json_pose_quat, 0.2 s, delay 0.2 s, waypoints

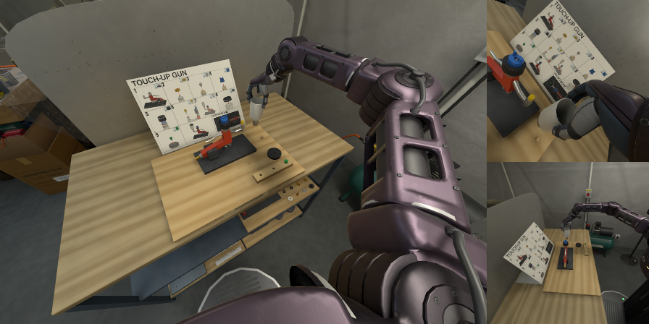R 630 -245 1062, 0 -1 -100, 88 48 0, 45, tips 13 10 105, 20 68 105, 5 69 105, -8 35 47, -18 35 43. Base. Camera 125 -27 1381, 61 -20 -77, -31 -95 0
{"arm": {"position": [0.630, -0.245, 1.062], "rotation": [0.003, 0.511, 0.860, -0.002], "gripper": 0.045, "thumb": [0.013, 0.010, 0.105], "index": [0.020, 0.068, 0.105], "middle": [0.005, 0.069, 0.105], "ring": [-0.008, 0.035, 0.047], "little": [-0.018, 0.035, 0.043]}, "base": [0.000, 0.000, 0.000]}

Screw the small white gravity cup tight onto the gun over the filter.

{"arm": {"position": [0.617, -0.187, 1.115], "rotation": [0.006, 0.403, 0.915, -0.004], "gripper": 0.031, "thumb": [0.014, 0.024, 0.102], "index": [0.019, 0.062, 0.105], "middle": [0.005, 0.062, 0.103], "little": [-0.018, 0.035, 0.042]}}
